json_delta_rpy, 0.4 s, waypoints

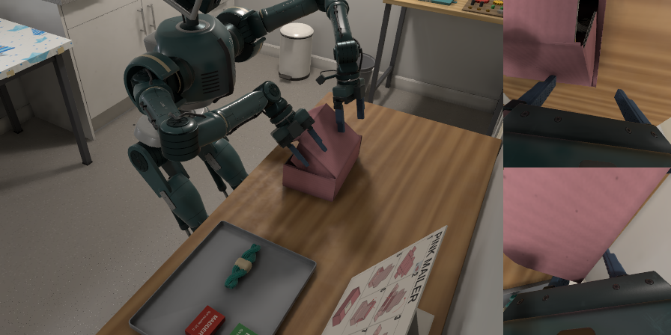R 496 -100 933, 70 6 -71, 45 73 51, 53. L 517 117 928, 26 -14 -95, 14 99 -10, 110. Base. Camera 872 -1025 1682, -41 66 -63, 85 53 0

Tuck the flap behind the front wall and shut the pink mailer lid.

{"right": {"position": {"x": -21.8, "y": 4.5, "z": 59.3}, "rotation": {"roll": -0.9, "pitch": 3.0, "yaw": 7.9}, "grip": 0.10}, "left": {"position": {"x": -1.1, "y": 0.0, "z": -1.0}, "rotation": {"roll": 0.5, "pitch": 0.0, "yaw": -0.5}}, "base": {"forward": 0.0, "left": -0.1, "turn_left": 0.0}}
